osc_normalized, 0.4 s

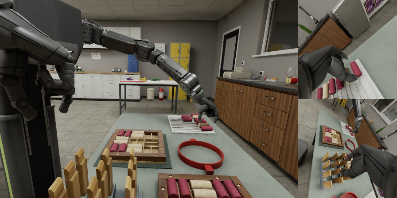R 452 -300 243, 0 0 -100, 34 94 0, 15, tips 12 20 104, 13 60 105, 5 36 62, -9 34 55, -18 32 50. L 685 287 58, 0 0 -100, -95 -32 0, 36, tips 13 -6 105, 13 -73 105, 5 -36 62, -9 -34 56, -18 -33 50. Base. Camera 652 -443 301, -33 92 -21, 94 34 2

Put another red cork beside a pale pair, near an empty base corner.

[0.000, 0.000, 0.000, 0.000, 0.000, 0.000, 0.62, 0.000, 0.000, 0.000, 0.000, 0.000, 0.000, 0.000, 0.000, 0.000, 0.000, 0.000, 0.000, 0.000, 0.000, 0.000, -0.005, -0.002, -0.140, 0.000, 0.000, 0.000, 0.25, 0.000, -0.023, 0.000, 0.001, 0.034, 0.000, 0.000, 0.000, 0.000, 0.000, 0.000, 0.000, 0.000, 0.000, 0.000, 0.000, 0.000, 0.000]
